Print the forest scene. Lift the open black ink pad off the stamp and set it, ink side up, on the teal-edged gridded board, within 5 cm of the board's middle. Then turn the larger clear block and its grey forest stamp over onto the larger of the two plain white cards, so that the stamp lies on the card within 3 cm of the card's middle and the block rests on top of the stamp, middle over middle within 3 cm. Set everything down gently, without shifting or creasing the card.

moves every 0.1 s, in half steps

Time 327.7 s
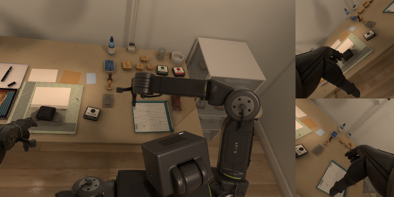C550 R519665388500600500494500600081t513490603i518589604m503590605r489590602l476588586e593607343 L428685342500600500506500400081t513510603i518411604m503410605r489410602l476412586e435637244

R503498499 L503498499
Lt500501500i500498500
Lt500507497i500492496m500495498r500498499
Lt500514493i500488493m500490494r500492496l500496497
Lt499517489i500483489m500483488r500486492l499491493
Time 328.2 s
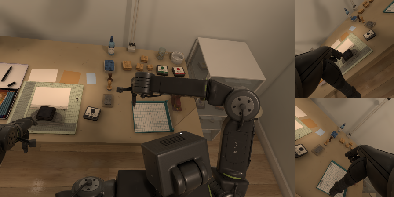C550 R519664388500600500494500600081t513490603i518589604m503590605r489590602l476588586e593607343 L428685342500600500506500400081t513520599i518404601m503404601r489405600l477411585e435637244

Lt500514489i500485489r500485490l498485486
Li500489491m500491493l498487488
Lt500504495m500494495r500494495
Li500497496m500496497r500495495
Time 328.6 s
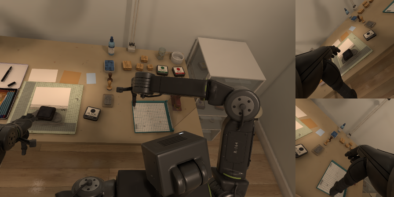C550 R519664388500600500494500600081t513490603i518589604m503590605r489590602l476588586e593607343 L428685342500600500506500400081t513531589i518391591m503391591r489392590l475399574e435637244

Lt500500499i500500499m500500501r500499499
L498506510t500494506i500510507m500507506r500509506l501505505
L495516528501502498500t500489509i500512509m500512509r500512509
L489534558503504499500t500489509i500511508m500511508r500510507l501505505
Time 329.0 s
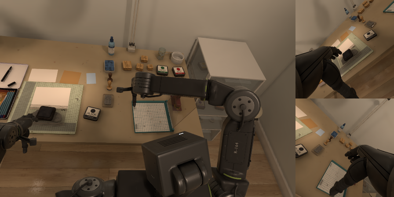C550 R519664388500600500494500600081t513490603i518589604m503590605r489590602l476588586e593607343 L427687345501600500506500400081t512524595i518400598m503398598r489400596l476403579e433637246

R501500498 L483550584503506497500t500492505i500505503m500505503l500503503
L480562602503508497500t500498502i500501500m500500499
L478566610505508498500t500499500i500505502m500503501
L479566615504508500500t500504497i500500501m500502502
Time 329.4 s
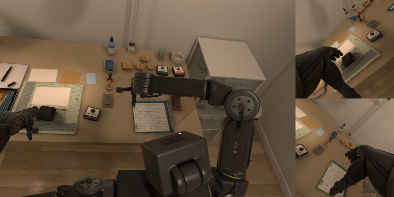C550 R519665388500600500494500600081t513490603i518589604m503590605r489590602l476588586e593607343 L423697362503600501501501400081t513519599i518405600m503402600r489402598l476406581e423642262

L480562617t500499500
L479560619506504502500t500492503i500502500m500501500
L478560621t500480507i500509503m500504501
L480562617505502504500t500499501i500500499m500501500
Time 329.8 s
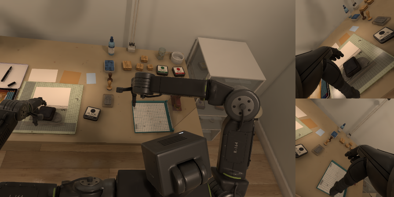C550 R519665388500600500494500600081t513490603i518589604m503590605r489590602l476588586e593606342 L419708383503600503498503400081t512508603i518409602m503405602r489402598l476406581e415657281

L482568612502502505500t500499500i500501501m500502501
L485566593t500509497i500494498m500498500
L491562570502500505500t500506498
L496544542i500497499
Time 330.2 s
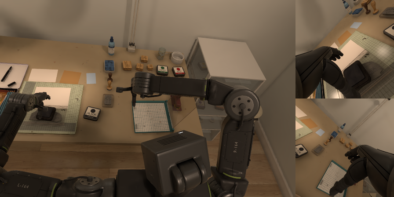C550 R519665388500600500494500600081t513490603i518589604m503590605r489590602l476588586e593606342 L416719398502600503497503400081t512516600i518404600m503404602r489402598l476406581e416674298

L499524519
hold
L503500499501500503500
hold
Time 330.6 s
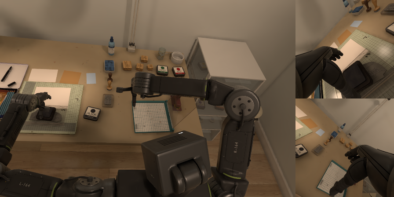C550 R519664388500600500494500600081t513490603i518589604m503590605r489590602l476588586e593606342 L416721399500600503497503400081t512518600i518404600m503404602r489402598l476406581e416677300

hold
L501508498500504500500
L501520498500506500500
L503536499500508500500
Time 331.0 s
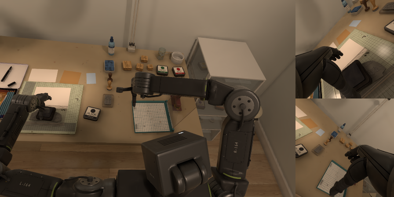C550 R519664388500600500494500600081t513490603i518589604m503590605r489590602l476588586e593606342 L416723399500600503495503400081t512518600i518404600m503404602r489402598l476406581e416677300

L503544499502508501500
L503544499
L503538499
L503528499
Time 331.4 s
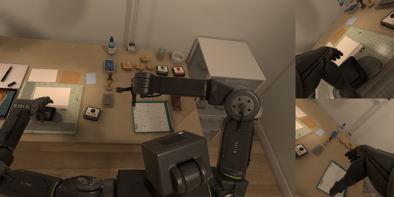C550 R519665388500600500494500600081t513490603i518589604m503590605r489590602l476588586e593606342 L416731400500600504492504400081t512518600i518404600m503404602r489402598l476406581e417680301

L501520498
hold
hold
hold
Lt500495503i500505503m500503502r500502502l501507505
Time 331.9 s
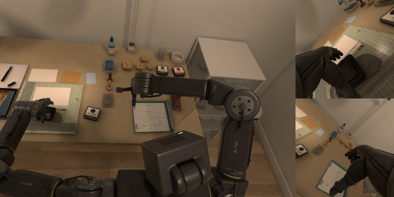C550 R519665388500600500494500600081t513490603i518589604m503590605r489590602l476588586e593606342 L416733400500600504492504400081t512518600i518404600m503404602r489402598l476406581e417681301

Lt500490505i500510505m500509504r500508504l501511507
Lt500486504i500515504m500513503r500512504l501513508
Lt500487502i500514502m500512501r500513502
Lt500494501i500504500m500501500r500509501l500502501
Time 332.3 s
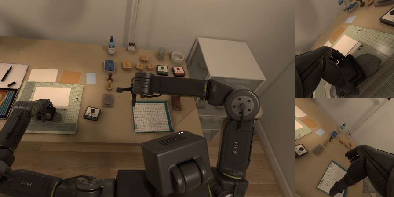C550 R519664388500600500494500600081t513490603i518589604m503590605r489590602l476588586e593606342 L416733399500600504492504400077t512506604i518418605m503416605r489414602l477419589e417681301

L503498499t500491502i500500501m500498500
Lt501489503i500502502m500498501
Lt500488503i500505502m500501501r500502500
Lt501487501i500507501m500503500l500501500
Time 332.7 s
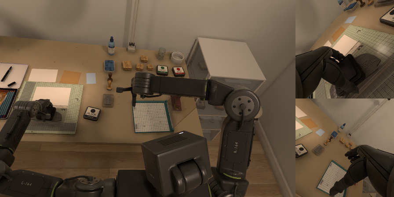C550 R519664388500600500494500600081t513490603i518589604m503590605r489590602l476588586e593606342 L416733399500600504492504400077t512505605i518416606m503415606r489417602l477419589e417681301

Lt501486501i500508501m500503500
Lt501485501
Lt501484501i500508501m500502500r500503501
Lt501482501i500509501r500504501
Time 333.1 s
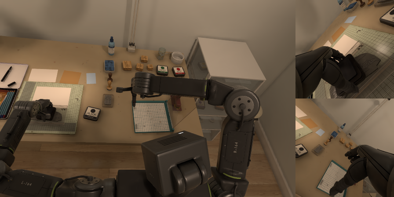C550 R519665388500600500494500600081t513490603i518589604m503590605r489590602l476588586e593606342 L416733399500600504492504400074t513504604i518417606m503417606r489418602l478423591e417681301

L503492499t500482501m500503500
L503482499t500480501i499510501r500503500
R505496498 L509464499500502500500t500479501i499511502m500503500
R512494498 L519444501500506500500
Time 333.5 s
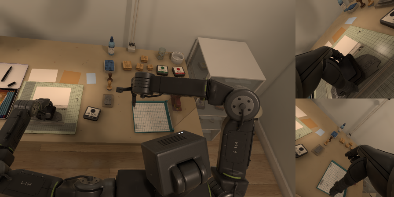C550 R519664388500600500494500600081t513490603i518589604m503590605r489590602l476588586e593606342 L417731400500600504492504400074t513503604i517417605m503417605r489417602l478423591e417680301

R517490501 L540432508500512500500t500478501i500513502m500504500r501505501
R523488501 L568430513500520500500
R525486502 L594440519500522500500
R525486502500502500500 L612452522500524500500e510506539
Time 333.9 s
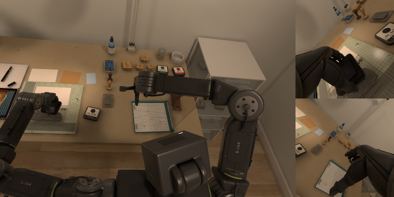C550 R522663388500600500494500600081t513490603i518589604m503590605r489590602l476588586e596606342 L426720402500600504483504402073t513503604i517417606m503417605r490418602l478422591e417679303

R523486503 L623464522500522500500r500504500e514514545
R519488501 L628472520500520500500
R517490501 L631480519500518500500
R517490501 L631484519500518500500
